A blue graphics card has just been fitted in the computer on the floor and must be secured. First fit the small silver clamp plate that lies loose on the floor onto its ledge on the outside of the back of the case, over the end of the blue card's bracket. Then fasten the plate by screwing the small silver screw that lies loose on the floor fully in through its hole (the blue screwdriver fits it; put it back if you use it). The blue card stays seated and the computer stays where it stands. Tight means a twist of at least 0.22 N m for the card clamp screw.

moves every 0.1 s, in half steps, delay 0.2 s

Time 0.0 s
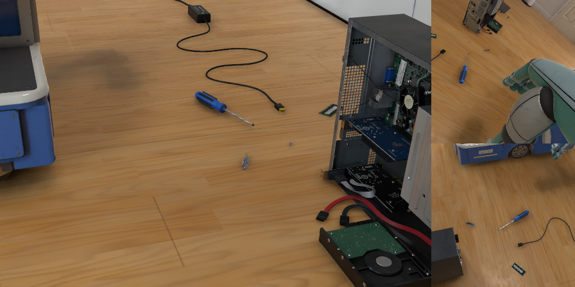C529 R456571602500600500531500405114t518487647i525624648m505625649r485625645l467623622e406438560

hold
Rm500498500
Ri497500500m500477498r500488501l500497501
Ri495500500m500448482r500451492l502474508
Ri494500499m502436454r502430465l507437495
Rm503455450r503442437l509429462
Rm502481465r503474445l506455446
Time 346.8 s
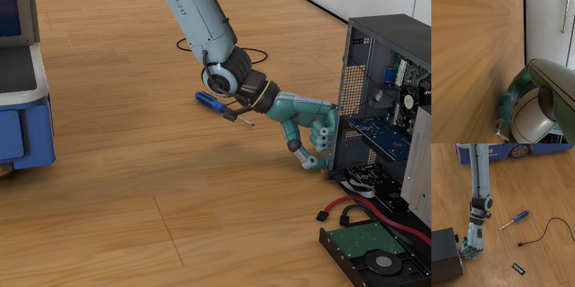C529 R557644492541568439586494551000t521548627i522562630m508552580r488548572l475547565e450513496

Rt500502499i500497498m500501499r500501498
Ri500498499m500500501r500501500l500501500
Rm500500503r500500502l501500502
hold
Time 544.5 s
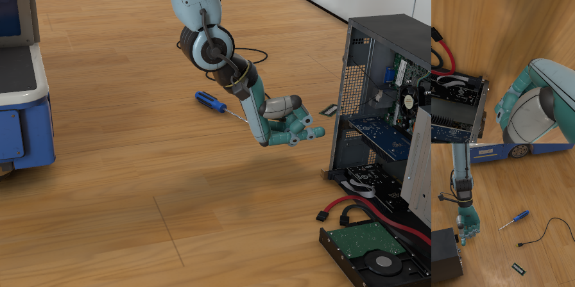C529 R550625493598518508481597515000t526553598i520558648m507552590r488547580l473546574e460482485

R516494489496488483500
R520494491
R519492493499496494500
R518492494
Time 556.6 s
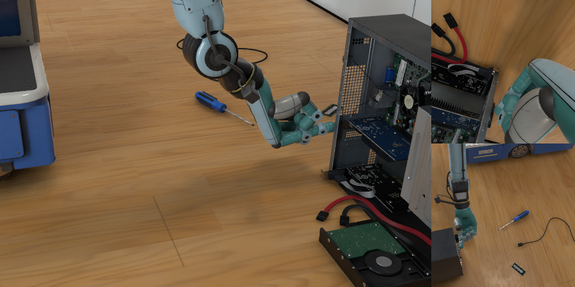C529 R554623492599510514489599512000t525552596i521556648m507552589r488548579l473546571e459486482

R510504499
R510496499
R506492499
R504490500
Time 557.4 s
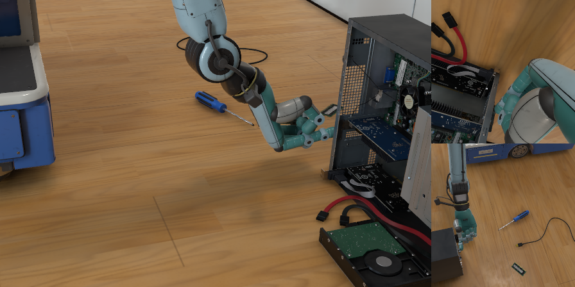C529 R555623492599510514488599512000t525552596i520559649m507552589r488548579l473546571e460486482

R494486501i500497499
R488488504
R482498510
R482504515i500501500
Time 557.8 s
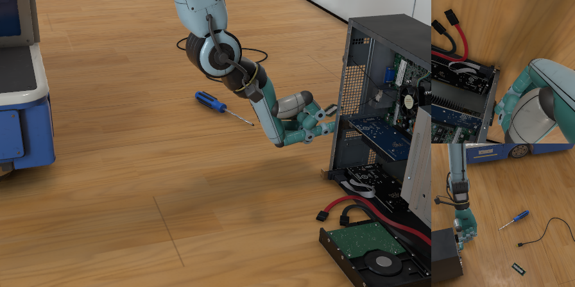C529 R555621492599510514489599512000t525552596i521556648m507552589r488548579l473546571e460484482

R487506513
hold
hold
Ri500502501
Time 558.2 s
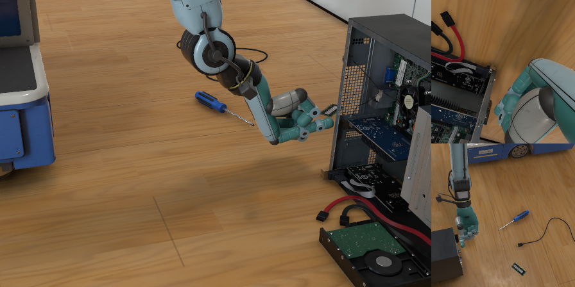C529 R553621494599510514489599512000t525552596i521554647m507552589r488548579l473546571e460484484

hold
hold
R503504495i499502501
R506506490
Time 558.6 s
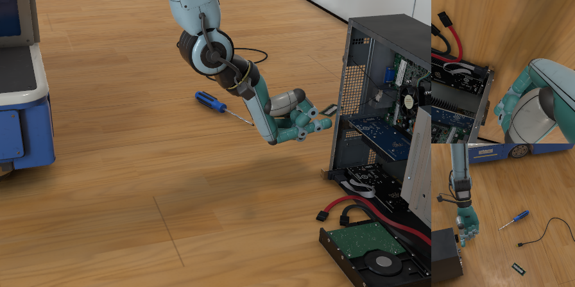C529 R552621494599509514489599512000t525552596i521556648m507552589r488548579l473546571e459484484

R510508487
R509506489
hold
R506500499
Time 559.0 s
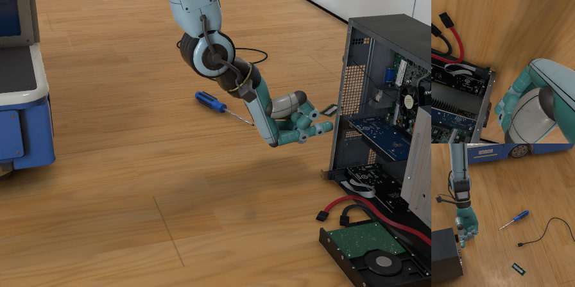C529 R553622493599510514489599512000t525552596i520557648m507552589r488548579l473546571e459485483

hold
hold
R500500500
hold
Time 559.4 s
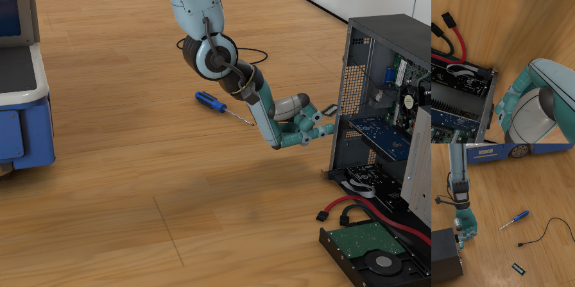C529 R554623492599509514489599512000t525552596i520557648m507552589r488548579l473546571e460486482

hold
hold
R501500498
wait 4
R502500501
hold
hold
hold
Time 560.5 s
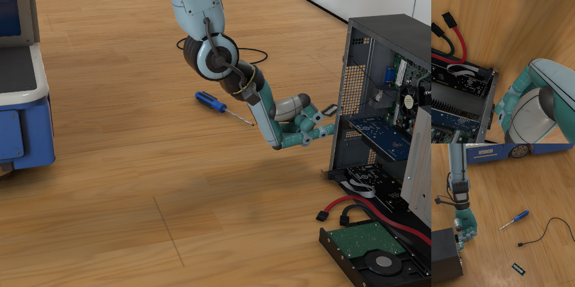C529 R555623492599509514489599512000t525552596i520557648m507552589r488548579l473546571e460486482

R501498498
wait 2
R501500498i500498500
hold
Ri500499500
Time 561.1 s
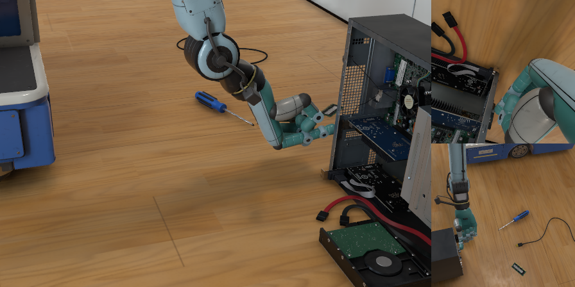C529 R555623492599510514489599512000t525552596i520557648m507552589r488548579l473546571e460486482

hold
hold
hold
R503500499
hold
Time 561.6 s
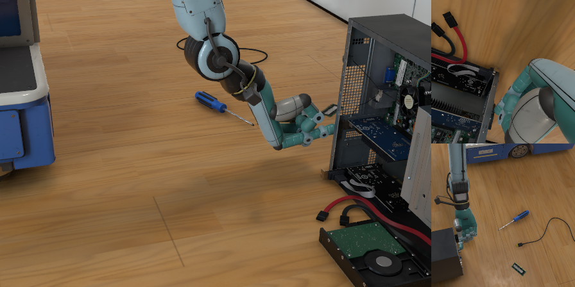C529 R555623492599510514489599512000t525552596i520557648m507552589r488548579l473546571e460486482

hold
hold
R503498499
hold
hold
R506498499
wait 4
R506498499i500498499
hold
Ri501497499
hold
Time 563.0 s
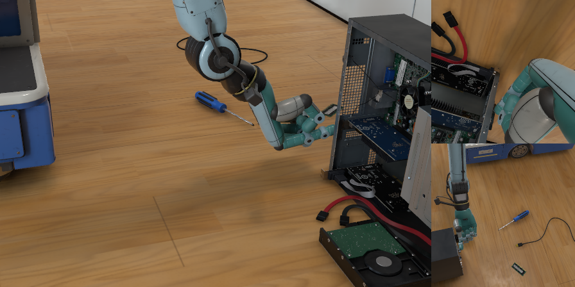C529 R555623492599510514489599512000t525552596i520557648m507552589r488548579l473546571e460486482

hold
R506496499i500497499
R506494499i500498499
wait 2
Ri500501500
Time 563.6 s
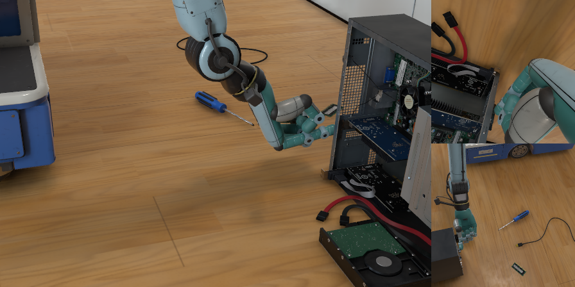C529 R555623492599510514488599512000t525552596i521556648m507552589r488548579l473546571e460486482

hold
Ri500501500
Ri500501500
Ri501495498
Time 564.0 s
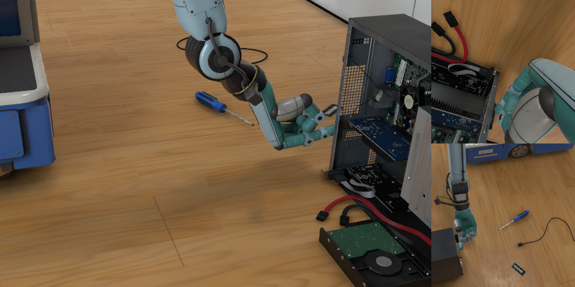C529 R555623492599510514489599512000t525552596i520558648m507552589r488548579l473546571e460486482

R506496499i500499500
Ri501492497
R506494499i501491497
Ri501494498
Ri501494497
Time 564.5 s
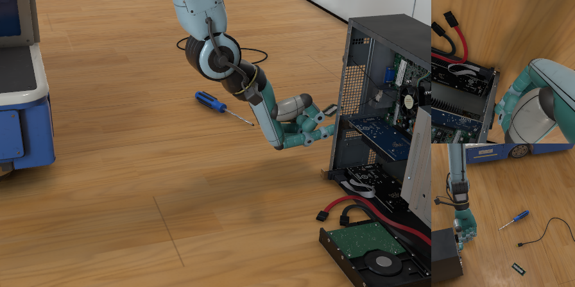C529 R555623492599510514488599512000t525552596i521553646m507552589r488548579l473546571e460486482

Ri501493497
Ri501492497
R506496499i501492497
hold
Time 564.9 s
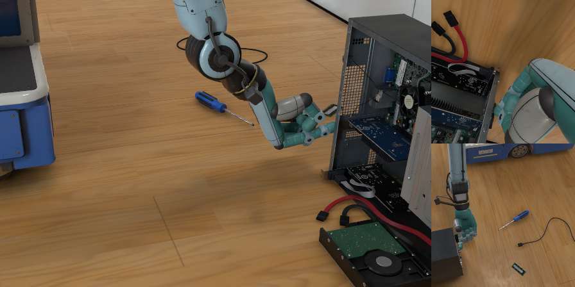C529 R555622492599510514488599512000t525552596i521552646m507552589r488548579l473546571e460486482

Ri501493496
R504496498i501494497
Ri501496498
Ri499504502
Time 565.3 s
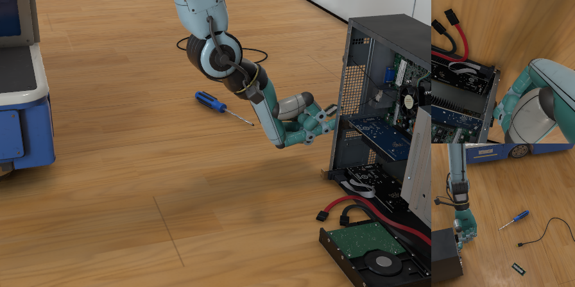C529 R556622492599509514489599512000t525552596i523546643m507552589r488548579l473546571e460486482

R500498500i499504502
Ri499505502
Ri499506502
R500500500i499507503
Ri498507503
R500500500
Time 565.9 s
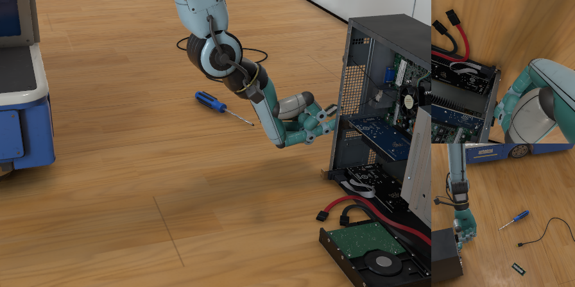C529 R556622492599509514489599512000t525552596i522549645m507552589r488548579l473546571e460485482

R500500500i498508502
hold
hold
Ri499508502
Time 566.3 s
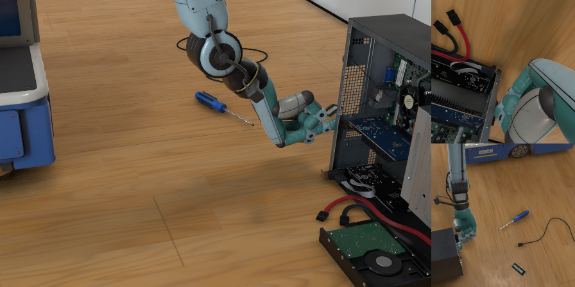C529 R556621491599509514489599512000t525551596i521551646m507552589r488548579l473546571e460485482

Ri498508502
Ri498509503
Ri498510503
R502502501
